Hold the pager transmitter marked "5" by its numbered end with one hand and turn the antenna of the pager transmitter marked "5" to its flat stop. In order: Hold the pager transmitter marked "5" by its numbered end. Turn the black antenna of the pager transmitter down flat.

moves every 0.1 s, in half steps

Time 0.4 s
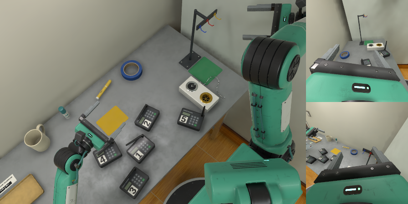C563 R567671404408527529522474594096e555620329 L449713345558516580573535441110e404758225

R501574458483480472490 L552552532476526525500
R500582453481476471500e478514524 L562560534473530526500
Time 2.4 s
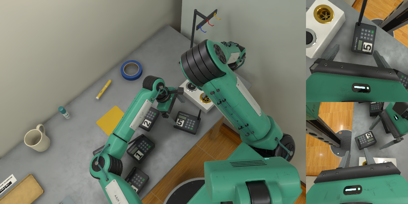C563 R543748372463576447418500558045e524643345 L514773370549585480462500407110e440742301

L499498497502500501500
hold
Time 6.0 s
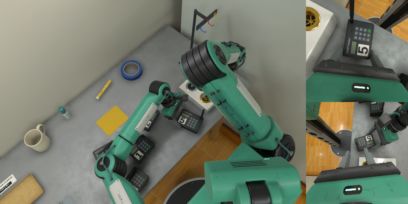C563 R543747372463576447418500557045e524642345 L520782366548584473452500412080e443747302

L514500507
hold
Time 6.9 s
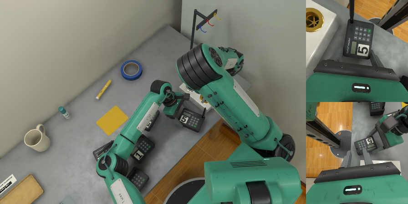C563 R541752368462577448420500560036e521645344 L521782367548584474453500412080e444747302

R483532472
R489524479
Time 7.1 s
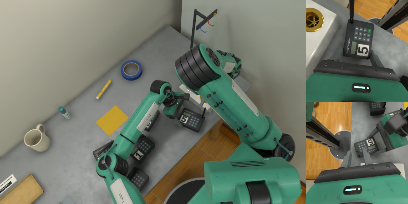C563 R539756365461576448420500560036e520646344 L521782367548584474453500412080e444747302

R492514486
R496506492
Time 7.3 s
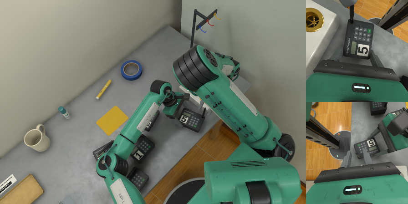C563 R538758364461576449420500560036e519647344 L521782367548584474453500412080e444747302

hold
hold
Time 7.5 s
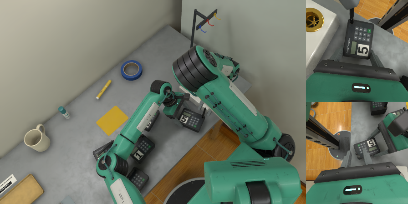C563 R537759363461576449420500560036e518647344 L521782367548584474453500412080e444747302

R499498497
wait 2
R501498496500500500472
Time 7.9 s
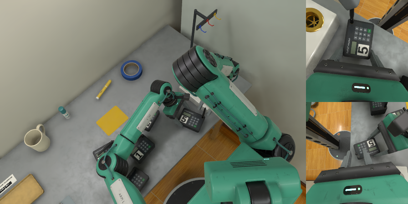C563 R537759363461576449420500560036e518647344 L521782367548584474453500412080e444747302

hold
hold
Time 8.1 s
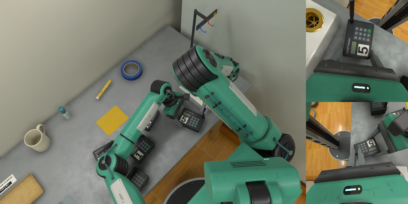C563 R537759363461576448420500560007e518647344 L521782367548584474453500412080e444747302

hold
R496498492501500503500
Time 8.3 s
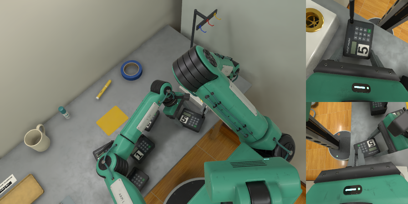C563 R537759363461576449420500561007e518647344 L521782367548584474453500412080e444747302

R494498483504500506497
R489502472505498510500
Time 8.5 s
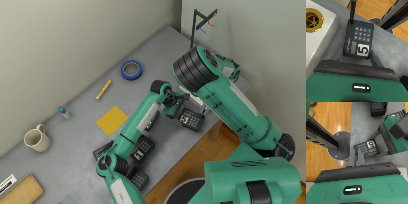C563 R537759362459576450420497560007e519646343 L521782367548584474452500412080e444747302

R484506464506496513500
R484512462505494515500
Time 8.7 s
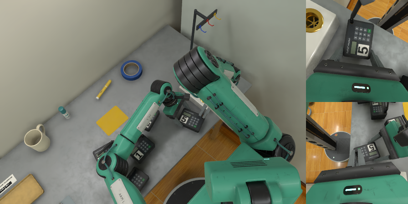C563 R535760358456575451420491559007e519646342 L521782367548584474452500412080e444747302

R484518462503490514500
R487524465502488511500
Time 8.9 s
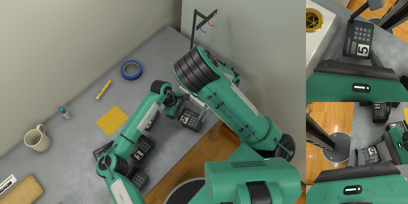C563 R533762355454574451418486555007e519646343 L521782367548584474453500412080e444747302

R488530470502488511500
R491534473502486511500
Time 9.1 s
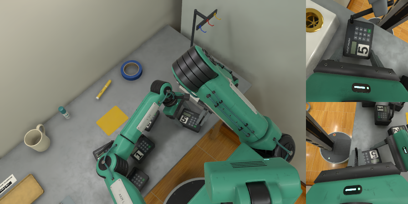C563 R532765352454573449416482551007e518647345 L521782367548584474453500412080e444747302

R493536478501486509500e478538526
R497536486500486504500e464548516
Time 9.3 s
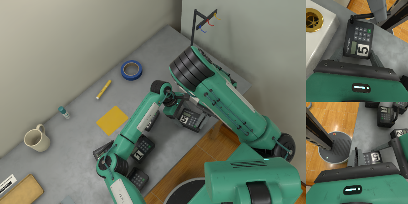C563 R531769350454572447414480547007e516651347 L521782367548584474453500412080e444747302

R500536489499486502500e464550512
R500530494499488502500e472542511
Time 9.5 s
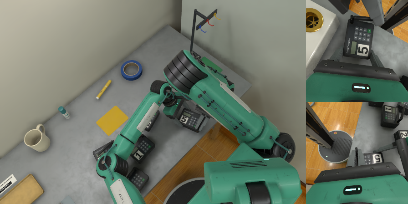C563 R531773349457572445412479542007e513656348 L521782367548584474453500412080e444747302

R501522498500492500500e480532508
R503514499500496500500
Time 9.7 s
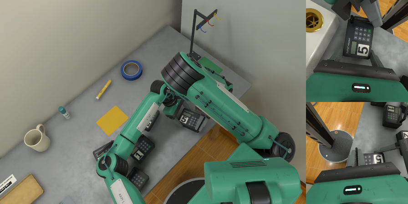C563 R531774349458571444411479540007e511659348 L521782367548584474453500412080e444747302

hold
hold
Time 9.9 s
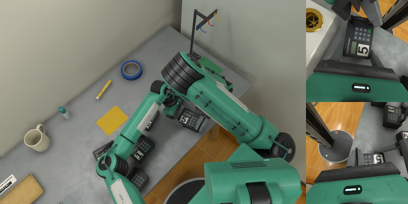C563 R531774349458571444411478540007e511659349 L521782367548584474453500412080e444747303

hold
R500506500501500498528 L500500500500500500525
R502502501 L500498500
